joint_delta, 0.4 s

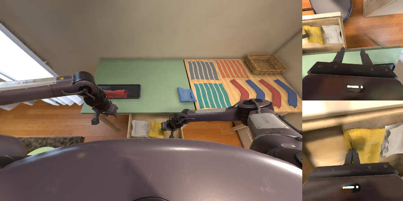R joints 53 37 -115 89 -27 -15 135, 316 -100 688, -1 30 -95, 7 95 30, 2. L joints 92 62 -114 126 -71 -12 142, 344 238 932, 0 0 -100, 17 99 0, 50. Torso joints 812. Base. Head 0 60. Camera 121 1 1506, 49 0 -87, 0 -100 0

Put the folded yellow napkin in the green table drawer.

R508481501504453451527518 B500500500 E500499
